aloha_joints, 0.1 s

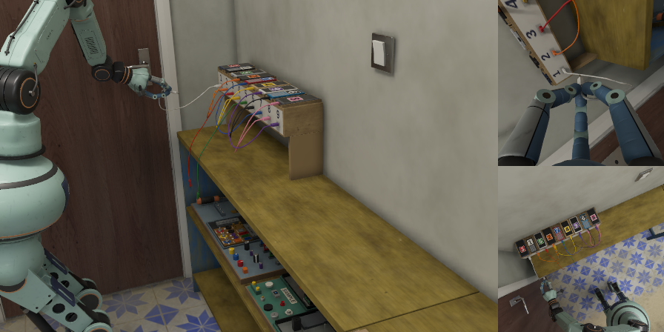R joints -52 42 104 -114 52 20, 509 405 960, 89 4 -45, -30 80 -53, 0, tips 0 -8 147, 8 5 148, -5 3 147. Torso joints 277. Base. Camera -34 -1595 1460, 37 85 -37, 91 -41 -5
[-0.901, 0.726, 1.807, -1.989, 0.905, 0.349, 0.00, 0.000, -0.008, 0.147, 0.008, 0.005, 0.148, -0.005, 0.003, 0.147, 0.277, 0.000, 0.000, 0.000]

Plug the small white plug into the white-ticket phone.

[-0.892, 0.712, 1.823, -2.045, 0.944, 0.235, 0.00, 0.000, 0.002, 0.142, -0.007, -0.003, 0.139, 0.007, -0.004, 0.139, 0.277, 0.000, 0.000, 0.000]
